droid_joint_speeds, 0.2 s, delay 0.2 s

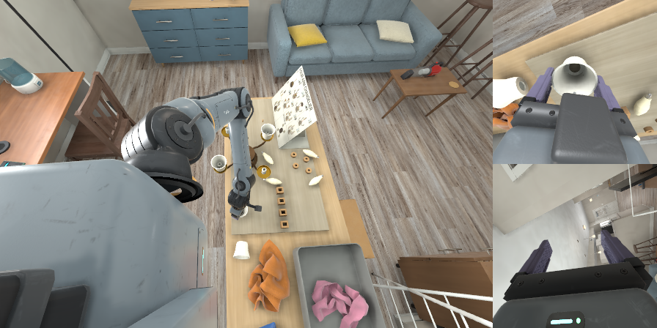R joints -20 138 -18 126 57 -50 26, 579 -395 1561, 98 -5 18, 18 24 -95, 94. L joints 39 55 -116 107 -23 -43 -90, 152 271 877, 0 0 -100, 53 85 0, 78. Torso joints 691. Base. Head 85 63. Camera 165 62 1803, 4 44 -89, 100 -9 0

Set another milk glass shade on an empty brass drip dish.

[0.01, 0.00, 0.00, 0.01, -0.01, 0.00, 0.01, 0.00, 0.39, 0.68, -0.07, 0.74, -0.36, -0.03, 0.07, 0.21, -0.003, 0.000, 0.000, 0.00, 0.00, 0.00]
